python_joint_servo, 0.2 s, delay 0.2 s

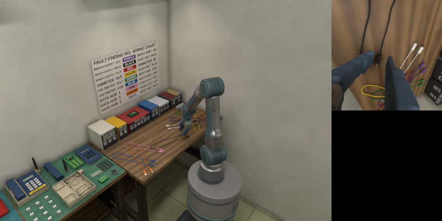R joints 29 6 137 9 15 76, 412 -203 43, 34 -15 -93, 85 -37 37, 32. Torso joints 23. Base. Camera -445 999 1087, 56 -66 -51, -77 -64 -1
arm.servo_j([0.511, 0.102, 2.391, 0.152, 0.270, 1.327])
arm.gripper.move(0.032)
torso.move(0.023)
base.move(0.000, 0.000, 0.000)

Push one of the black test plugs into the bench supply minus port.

arm.servo_j([0.519, 0.121, 2.410, 0.212, 0.237, 1.244])
arm.gripper.move(0.013)
